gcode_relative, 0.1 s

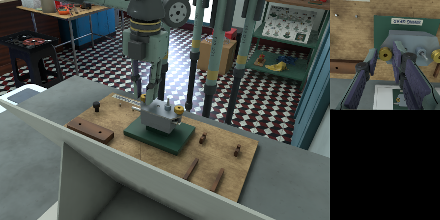R 589 257 119, 0 0 -100, -32 95 0, 25. Camera 966 666 437, -62 -56 -55, -69 72 5

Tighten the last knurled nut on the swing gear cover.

G91 G1 X-0.1 Y0.4 Z-0.3 A0.0 B-0.1 C6.5 S0.4
